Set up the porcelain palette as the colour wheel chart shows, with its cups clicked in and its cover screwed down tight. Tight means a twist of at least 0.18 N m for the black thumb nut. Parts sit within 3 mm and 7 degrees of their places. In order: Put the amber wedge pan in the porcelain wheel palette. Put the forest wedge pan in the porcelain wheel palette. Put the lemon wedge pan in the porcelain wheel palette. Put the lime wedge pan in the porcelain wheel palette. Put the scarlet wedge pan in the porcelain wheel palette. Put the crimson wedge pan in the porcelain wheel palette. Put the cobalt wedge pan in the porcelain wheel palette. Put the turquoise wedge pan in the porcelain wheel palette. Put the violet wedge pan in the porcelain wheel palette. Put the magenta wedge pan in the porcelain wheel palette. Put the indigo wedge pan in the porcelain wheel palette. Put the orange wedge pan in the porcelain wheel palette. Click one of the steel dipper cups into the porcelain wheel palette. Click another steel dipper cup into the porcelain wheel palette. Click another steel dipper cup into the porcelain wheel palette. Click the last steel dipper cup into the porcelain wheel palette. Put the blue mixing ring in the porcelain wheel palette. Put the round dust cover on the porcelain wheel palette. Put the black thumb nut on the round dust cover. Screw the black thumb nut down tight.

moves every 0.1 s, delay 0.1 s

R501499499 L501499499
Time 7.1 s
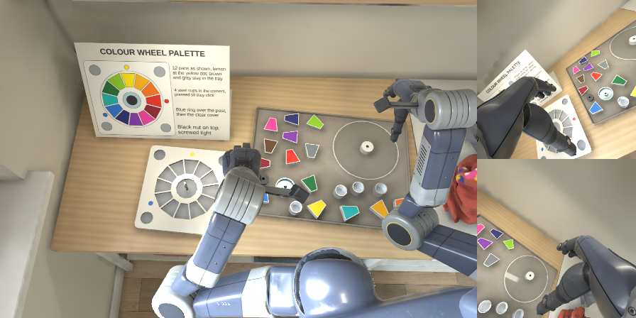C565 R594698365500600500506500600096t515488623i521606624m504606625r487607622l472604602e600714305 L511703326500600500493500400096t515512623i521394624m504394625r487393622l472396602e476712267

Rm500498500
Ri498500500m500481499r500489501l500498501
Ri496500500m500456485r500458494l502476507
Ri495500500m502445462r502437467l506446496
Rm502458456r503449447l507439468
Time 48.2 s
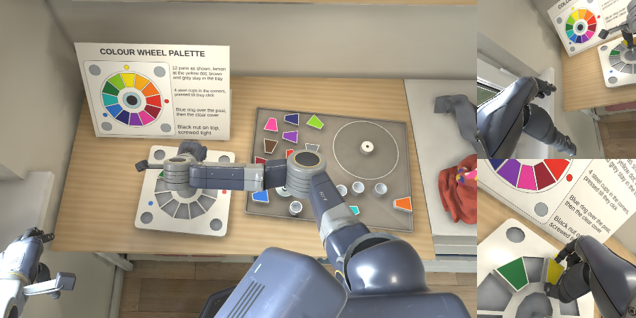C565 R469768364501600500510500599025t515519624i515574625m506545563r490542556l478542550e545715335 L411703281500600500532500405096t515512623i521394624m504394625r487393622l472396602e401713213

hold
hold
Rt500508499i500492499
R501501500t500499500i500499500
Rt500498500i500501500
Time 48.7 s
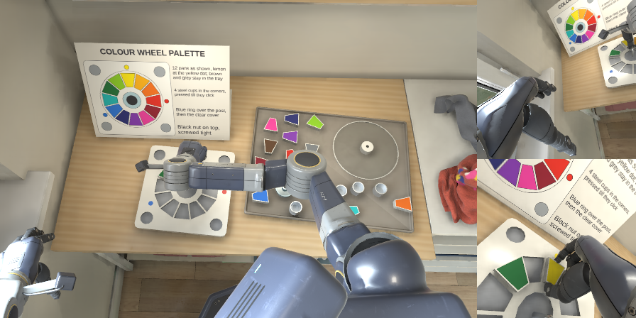C565 R469768364501600500510500599026t515519624i515574625m506545563r490542556l478542550e545715335 L411703281500600500532500405096t515512623i521394624m504394625r487393622l472396602e401713213

R502500499t500497500i500503500
R501495499t500497500i500504500
R501489500t500496500i500506500m500499503r500499502l500499501
R502483500500499501500m500499507r501497503l501498505
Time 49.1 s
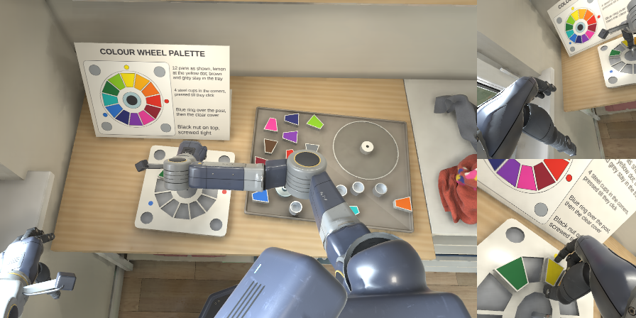C565 R469766364501600500510500599032t515515624i515578625m506545563r490542556l478542551e545715335 L411703281500600500532500405096t515512623i521394624m504394625r487393622l472396602e401713213

R505482501t500497500m500498507r500498506l500498504
R512487503500497500500i500502500m500499507r500499504l501498506e513494506
R521494507500494500500m500500505r500500503e524498506
R532498512500491500500r500500502l501500504e539502505
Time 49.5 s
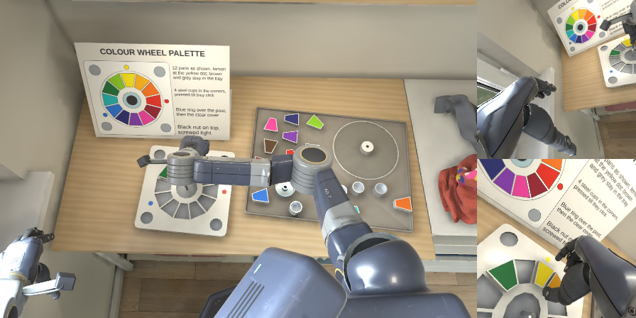C565 R472760365500600500507500600035t515512624i515582625m506543571r490540562l478539556e548713337 L411703281500600500532500405096t515512623i521394624m504394625r487393622l472396602e401713213

R542500515500488500500r500500502l500500502e551504503
R550500518500485500500m500500501r500500502e561504498
R556500519499484500500r500500502l500500501e566502492
R558499520499483500500r500500502e566499486
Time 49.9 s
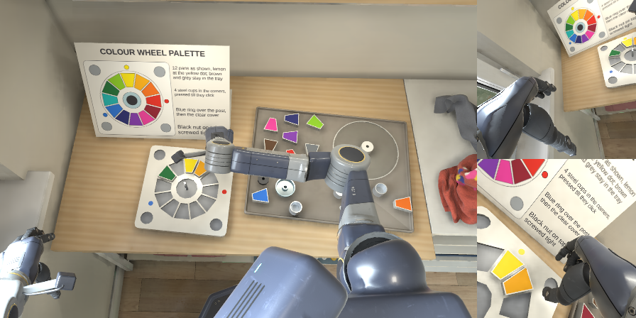C565 R491760373500600500487500599036t515512624i515582625m506543574r490540564l478539559e569714338 L411703281500600500532500405096t515512623i521394624m504394625r487393622l472396602e401713213

R558499521500483500500e563496481
R558499522500483500500e558493478
R558500521500484500500e552490476
R558500521500484500500e545488476
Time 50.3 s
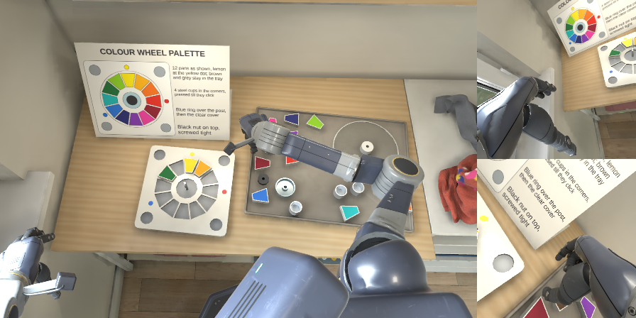C565 R516760382500600500463500593036t515512624i515582625m506543574r490540566l479539560e597713330 L411703281500600500533500405096t515512623i521394624m504394625r487393622l472396602e402713213

R558499521500483500500e539486477
R558499521500483500500e531486479
R558500521500483500500e523489482
R555503521500483500500e515495486
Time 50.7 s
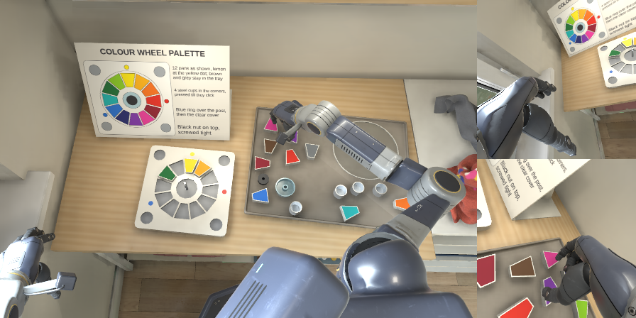C565 R544761392500600500438500579036t515512624i515582625m506543574r490540566l479539560e616706318 L411702281500600500532500405096t515512623i521394624m504394625r487393622l472396602e402713213

R551506519500484500500e507502491
R543507515500487500500e501505496
R533507511500490500500e498505499
R521505507500493500500e497503501
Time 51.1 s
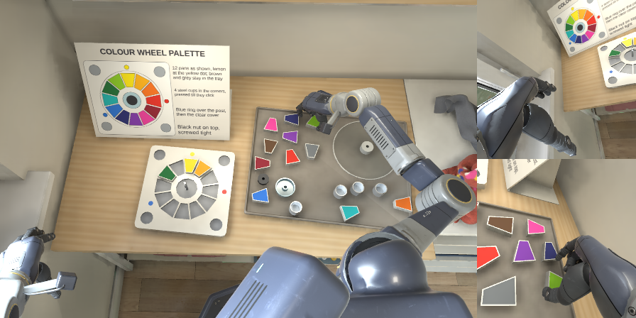C565 R563764400500600500424500566036t515512624i515582625m506543574r490540566l479539560e618707315 L411702281500600500532500405096t515512623i521394624m504394625r487393622l472396602e401713213

R512503503500496500500
R505501501
hold
hold
